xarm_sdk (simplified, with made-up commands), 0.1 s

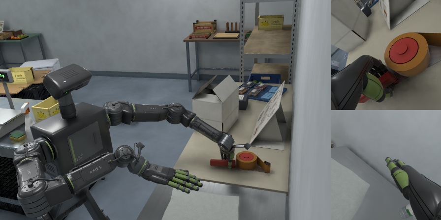R 571 -1 1103, 28 13 -95, 86 40 32, 29, tips 56 104 74, 27 143 97, 5 153 102, -17 145 98, -40 123 85. L 467 602 825, -1 0 -100, 41 -91 0, 36, tips 15 -22 124, 21 -72 125, 4 -73 125, -12 -73 122, -28 -75 109. Base. Camera 1153 -683 1845, -59 69 -42, 78 62 -9
right.set_servo_cartesian([570.6, -0.6, 1102.7, 161.6, -0.1, 115.0])
right.set_gripper_position(260)
right.move_thumb(55.5, 103.9, 74.3)
right.move_index(26.9, 143.2, 96.8)
right.move_middle(4.6, 153.4, 101.5)
right.move_ring(-17.1, 145.0, 97.9)
right.move_little(-40.1, 123.0, 84.9)
left.set_servo_cartesian([466.7, 601.7, 824.7, 180.0, 0.4, 24.2])
left.set_gripper_position(314)
left.move_thumb(15.0, -21.6, 123.9)
left.move_index(20.6, -71.7, 125.1)
left.move_middle(4.0, -72.6, 125.2)
left.move_ring(-12.3, -72.7, 121.7)
left.move_little(-27.6, -75.0, 109.2)
base.move(0.0, 0.0, 0.0)

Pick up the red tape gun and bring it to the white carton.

right.set_servo_cartesian([570.6, -0.8, 1102.7, 161.6, -0.1, 115.0])
right.set_gripper_position(262)
right.move_thumb(55.1, 104.2, 74.5)
right.move_index(26.2, 143.8, 96.7)
right.move_middle(4.6, 153.2, 101.7)
right.move_little(-40.2, 123.0, 84.9)
left.set_servo_cartesian([466.8, 601.7, 825.1, 180.0, 0.4, 24.2])
left.set_gripper_position(270)
left.move_thumb(15.0, -25.6, 123.9)
left.move_index(20.6, -67.7, 125.1)
left.move_middle(4.0, -67.6, 125.2)
left.move_ring(-12.3, -67.7, 121.7)
left.move_little(-27.6, -70.0, 109.2)
